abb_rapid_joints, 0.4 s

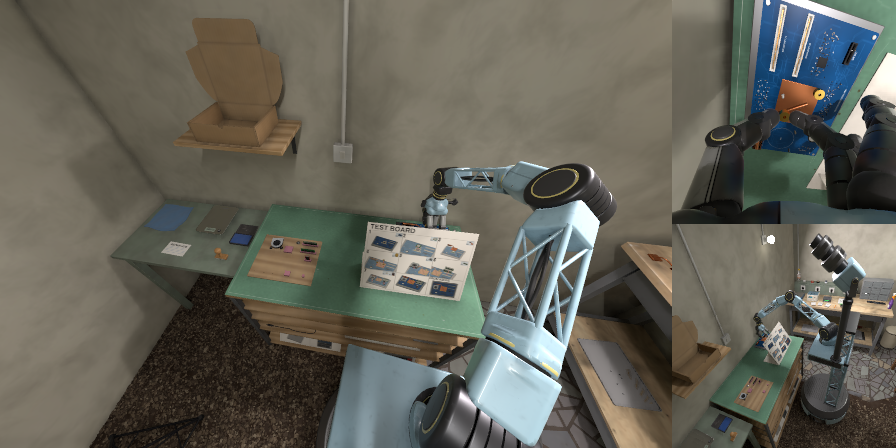R joints 24 64 40 76 -43 58 -173, 859 -23 908, -4 0 -100, -96 -29 3, 12, tips 0 -18 176, 30 105 171, 0 17 178, -30 105 171. Torso joints 591. Base. Head 15 48. Camera 17 223 1741, 65 17 -74, 26 -97 0
MoveAbsJ [24.0,64.2,39.9,75.8,-43.1,57.6,-172.7], vmax, fine, tool0;
g_MoveTo 11.7;
Set_thumb [0.0,-17.9,176.0];
Set_index [30.3,105.2,170.7];
Set_middle [0.0,17.1,178.2];
Set_ring [-30.3,104.9,170.7];
Set_torso [590.6];
Set_base [0.0,0.0,0.0];
Set_head [14.9,47.9];

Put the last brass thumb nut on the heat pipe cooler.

MoveAbsJ [27.5,67.7,45.9,74.4,-49.7,60.8,-172.4], vmax, fine, tool0;
g_MoveTo 0.0;
Set_thumb [0.0,-14.9,174.8];
Set_index [30.3,106.0,170.6];
Set_middle [0.0,11.8,176.3];
Set_ring [-30.3,106.4,170.2];
